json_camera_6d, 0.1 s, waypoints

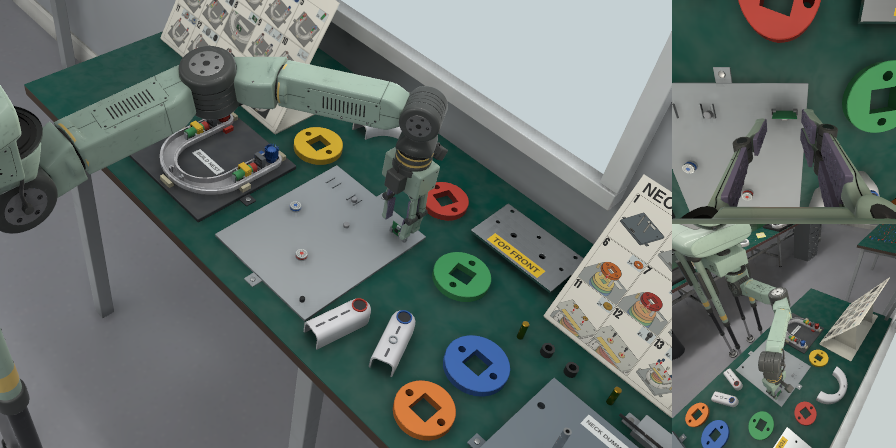R 117 -11 1459, -10 68 72, 68 58 -45, 44. Base. Camera 1093, 10 -68 -73
{"arm": {"position": [0.117, -0.011, 1.459], "rotation": [0.727, -0.446, 0.522, 0.679, 0.580, -0.450], "gripper": 0.044}, "base": [0.000, 0.000, 0.000]}

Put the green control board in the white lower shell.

{"arm": {"position": [0.116, -0.002, 1.467], "rotation": [0.722, -0.475, 0.503, 0.688, 0.573, -0.446], "gripper": 0.044}, "base": [0.000, 0.000, 0.000]}
